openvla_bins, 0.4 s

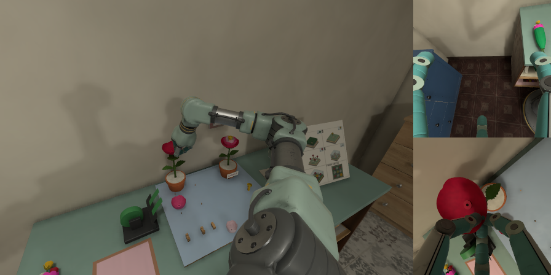R -115 58 752, -32 61 72, 65 70 -30, 1, tips 0 -10 147, 6 4 147, -7 4 148. L -485 389 -136, -52 26 81, 60 -56 57, 142, tips 0 82 147, 71 -41 147, -71 -41 147. Base. Head -61 31. Camera 668, 0 -86 -51

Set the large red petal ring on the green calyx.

128 138 134 128 128 128 0 128 128 128 128 128 128 128 128 128 128 128 128 128 128 128 255 128 128 128 128 128 128 128 128 128 128 128 128 128 128
